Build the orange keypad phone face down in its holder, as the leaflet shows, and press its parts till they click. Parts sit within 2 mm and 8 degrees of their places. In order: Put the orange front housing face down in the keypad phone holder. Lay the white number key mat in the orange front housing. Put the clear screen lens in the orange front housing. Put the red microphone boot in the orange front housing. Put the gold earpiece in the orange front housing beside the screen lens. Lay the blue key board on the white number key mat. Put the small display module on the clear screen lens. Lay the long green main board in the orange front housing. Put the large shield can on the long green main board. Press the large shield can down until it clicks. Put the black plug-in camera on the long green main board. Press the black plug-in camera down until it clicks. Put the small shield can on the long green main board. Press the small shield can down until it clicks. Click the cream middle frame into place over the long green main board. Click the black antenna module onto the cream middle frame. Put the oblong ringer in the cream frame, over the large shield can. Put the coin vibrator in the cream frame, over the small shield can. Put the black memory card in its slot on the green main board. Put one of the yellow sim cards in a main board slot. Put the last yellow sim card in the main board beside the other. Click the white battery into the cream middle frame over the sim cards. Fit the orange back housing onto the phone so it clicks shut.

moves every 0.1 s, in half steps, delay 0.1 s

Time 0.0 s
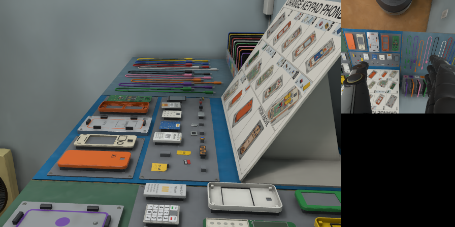C520 R480489469500600500507500600152t500408676i530590678m500590678r470590678e383365438

hold
Ri500503499r500503499
Ri500513494r500513494
Ri500520490r500520490
Ri500528483r500528483
Ri500521485r500521485
Ri500511491r500511491
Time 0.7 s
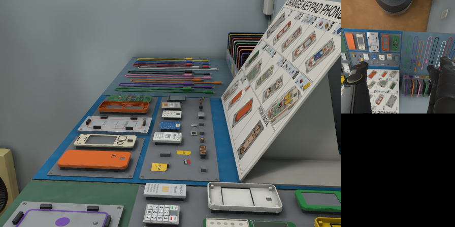C520 R480489469499600500507500600152t500407676i530616665m500590678r470616665e383365438

Ri500505496r500505496
hold
Ri500507494r500507494
R499512496t500504500m500497500
R497528490t500507500m500493500
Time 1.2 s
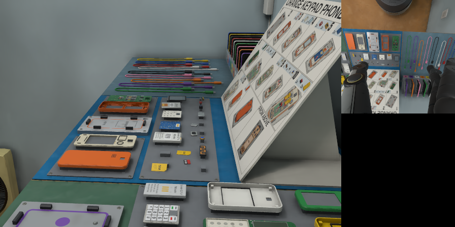C520 R480490469500600500507500600152t500408676i530624658m500589678r470624658e383365438

R495550483t500510500m500490500
R494568477t500510500m500490500
R493578473t500510499m500490499
R492580471t500508499m500490499
R493580473t500507500m500490500
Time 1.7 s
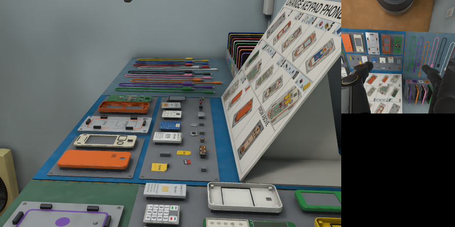C520 R479504464499600500507500600129t500422676i530625657m500574678r470625657e387368435

R493578473t500506500m500490500
R493578473t500507500m500489500
R491578474t500507500m500488500
R493580473t500508499m500489500
R493580473t500508499m500489500
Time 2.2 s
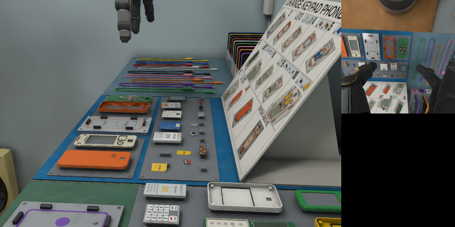C520 R477525457499600500507500600103t500431676i530625657m500558678r470625657e395376432

R493580473t500509500m500489500
R493578473499500498500t500509500m500488500
R493578473t500509500m500488500
R493578473t500509500m500488500
R494568477t500509500m500488500
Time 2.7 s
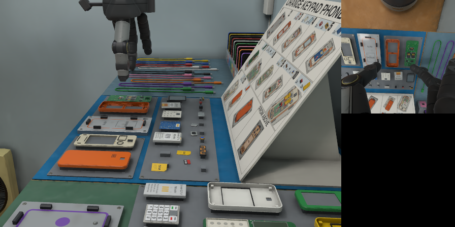C520 R475546450499600500507500600074t500444676i530625657m500541678r470625657e404385428

R495550483t500510500m500490500
R497528490t500511500m500495500
R496516495t500512500m500497500
R499508496t500512500
R499506496t500512500
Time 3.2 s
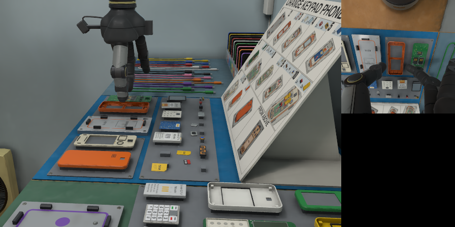C520 R474556447500600500507500600048t500458676i530625657m500530678r470625657e409392427

Rt500503499i500499500m500493498r500499500
Rt500513496i500497503m500477492r500497503
Rt500502500i500501499m500501500r500501499
Rt500503500i500501499m500501501r500501499
Rt500499502m500513504
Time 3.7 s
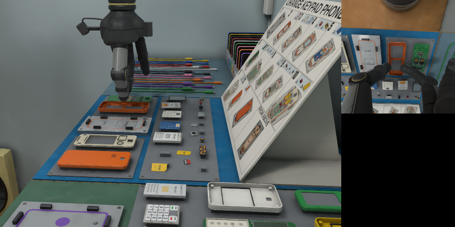C520 R474556447500600500507500600030t500469675i530623658m500522676r470623658e409392427

Ri500502498r500502498
Ri500504496m500505501r500504496
hold
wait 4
R499508498
R498516499
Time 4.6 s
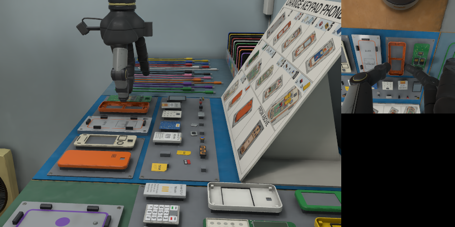C520 R474556447500600500507500600036t500469676i530622660m500528678r470622660e409392427

R498522499
R498520499500498500500
R498516499
R500510500
hold
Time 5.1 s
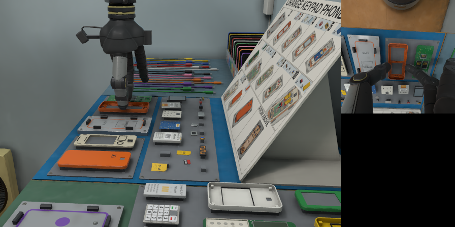C520 R473561446500600500506500600036t500469676i530622660m500528678r470622660e411395427

R500500500
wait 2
R500500500
R500502500
R500504500
R500504500
R500504500
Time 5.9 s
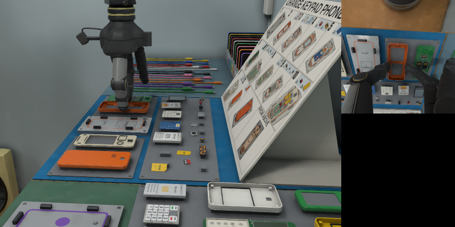C520 R473561446500600500506500600036t500469676i530622660m500528678r470622660e412396427

R500500500
hold
hold
hold
hold
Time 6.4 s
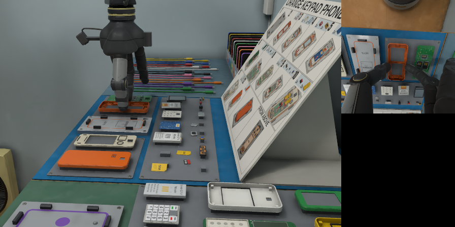C520 R473561446500600500506500600036t500469676i530622660m500528678r470622660e412396427

hold
Rt500503500i500503497m500497500r500503497
Rt500505500m500496500
Rt500505500m500496500
Rt500505500m500496500
Rt500505500m500496500
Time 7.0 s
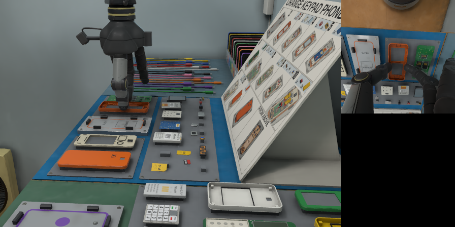C520 R473561446500600500506500600029t500473676i530621660m500525678r470621660e412395427

Rt500501500m500499500
Rt500503499i500502499m500494499r500502499
Rt500504498i500498502m500494498r500498502
Ri500496504r500496504
Ri500494505r500494505
Rt500504499i500495504r500495504
